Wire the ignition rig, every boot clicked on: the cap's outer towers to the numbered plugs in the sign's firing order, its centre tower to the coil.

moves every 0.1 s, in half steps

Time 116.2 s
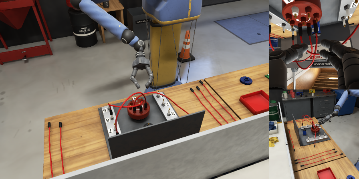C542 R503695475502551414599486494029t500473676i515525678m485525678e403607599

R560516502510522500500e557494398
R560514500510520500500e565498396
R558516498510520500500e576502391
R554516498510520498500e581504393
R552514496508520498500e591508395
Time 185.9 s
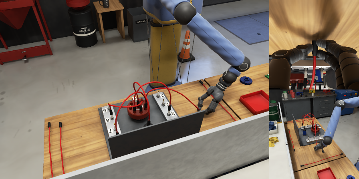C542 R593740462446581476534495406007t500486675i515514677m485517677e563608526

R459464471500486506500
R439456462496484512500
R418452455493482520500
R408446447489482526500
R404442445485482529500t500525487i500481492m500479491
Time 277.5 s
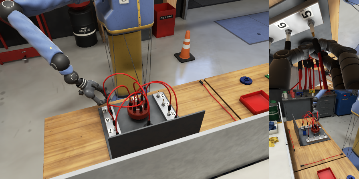C542 R447715466559580513509477597000t500491674i515519680m485500673e327596527

R506496498515500524500
R502498504506498514500t500527483i500467484m500486492
R502494504502498506500
Rt500527484
Rt500522488i500471487m500490495
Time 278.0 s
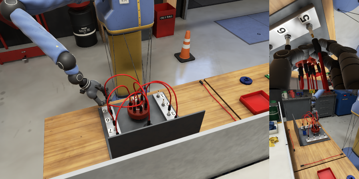C542 R447715466550585519511472595000t500492673i515519680m485499673e334592520

R502498502t500517491i500475489m500494497
Rt500512494i500479492m500498499
R502498502t500511495i500480492m500499499
hold
R500498502
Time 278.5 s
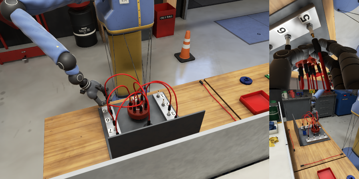C542 R447715465550585519511472595000t500491674i515519680m485501673e334592520

hold
hold
hold
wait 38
R504500504
R504504504502500500500
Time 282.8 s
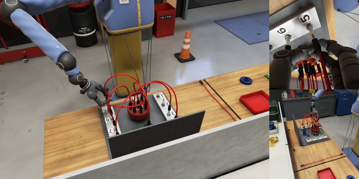C542 R447716465550585520511471595000t500491674i515519680m485501673e334592520

R504510502
R504516502502500500500
R502516504
R500514502
R500514502
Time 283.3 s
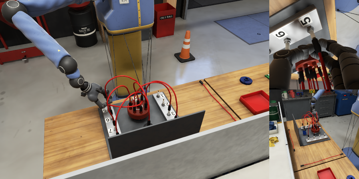C542 R448720465550584521511470595000t500491674i515519680m485501673e336594518

R502514504t500513494i500479492m500496499
R502516504t500516492i500476490m500493497
Rt500520490i500473489m500490496
R502514504t500522488i500470487m500488494
Rt500525485i500467485m500486492
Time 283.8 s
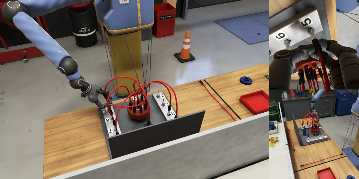C542 R448722465550584521511470595000t500492673i515519679m485500673e337595518

R502510504t500528483i500465483m500483491
Rm500484491
R502504504t500528483
R502498504
R502492504
R502492504
Rt500526484i500466484m500486492
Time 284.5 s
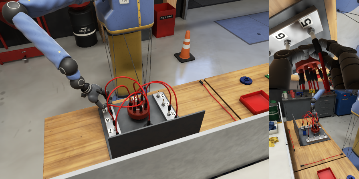C542 R448722465549584521511470595000t500492673i515519679m485500673e336595518

hold
Rt500528482i500465483m500484491
Rt500528483m500485492
Rt500517490i500476489m500495497
Rt500494500i500496496m500516503
Rt500477503i500511499m500528505
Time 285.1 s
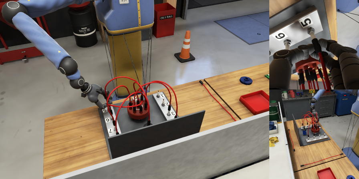C542 R448721465550584521511470595000t500490673i515519679m485502673e336595518

Rt500475503i500514499m500530505
Rt500480503i500515500
Rt500492501i500507500
Rt500499500i500501500
R500498504
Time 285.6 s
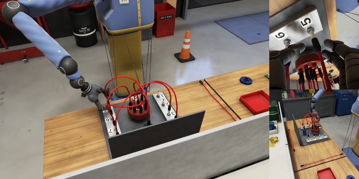C542 R448721465550584521511470595044t500466677i515533678m485531678e336595518

R502494512
R503490518
R503492516
hold
hold
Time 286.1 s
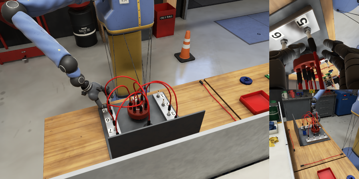C542 R448720468550584521511470595042t500467676i515532678m485531678e335595519

hold
R498496500
R492496498
R482496495
R472494493
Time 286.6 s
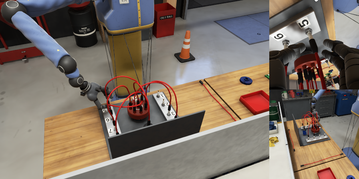C542 R446720467550584521511470595042t500467676i515532678m485531678e334595520

R458492491500502504500e488488508
R444490494500506508500
R434486504499512516500
R431484522499518526500
R447478544499526536500e477490525
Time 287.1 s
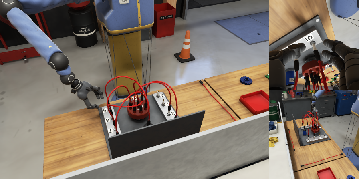C542 R430718467542589516523472593042t500467676i515532678m485531678e327592527

R472476561501532542500e486496512
R508478572503536544500
R543482577507536542500
R577486580511536538500
R599490579511536534500e607482410
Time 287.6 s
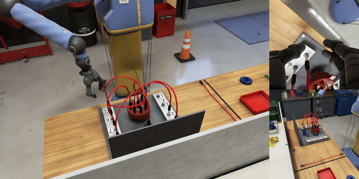C542 R433714485512599512560483578042t500467676i515532678m485531678e334588520

R611494574509536528500e621484410
R612496566507536522500e627484418
R612500550501534516500e622486430
R611504536496532510500e612496442
R615510522490532504500e606508450
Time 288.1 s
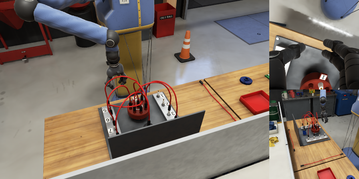C542 R460714499498599514583494556042t500467676i515532678m485531678e368584499

R620512512484532501500e603516457
R608514506484528499500e589518465
R588512505486524496500
R562506502490516496500
R538504505494510498500
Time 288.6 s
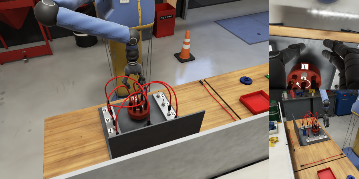C542 R489718501499600501595500532042t500467676i515532678m485531678e392588490

R518500503
hold
hold
hold
B500503500
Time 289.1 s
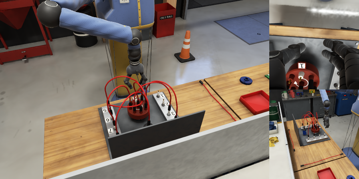C542 R491718501500600500595500530042t500467676i515532678m485531678e395588489

B500511500
B499521500
B499529499
B499538499
R502496504498500500500 B498546500
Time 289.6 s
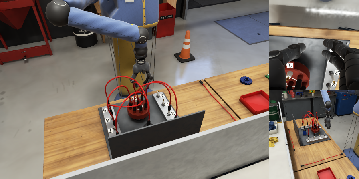C542 R501718504500600500595500530042t500467676i515532678m485531678e407588493

B497553500
B498558500
B498563500
B497566500
B497569500
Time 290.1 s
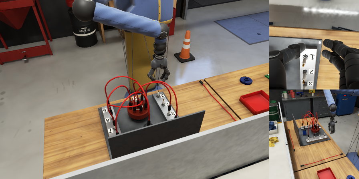C542 R534718516500600500595500530042t500467676i515532678m485531678e437588505

B498569500
B498568500
B497567500
B497563500
B498559500
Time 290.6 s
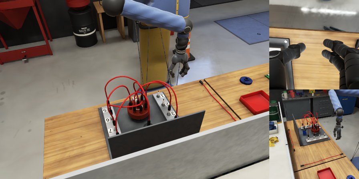C542 R565718527500600500595500530042t500467676i515532678m485531678e471588517

B498553500
B498546500
B499538500
B499530500
B499521500
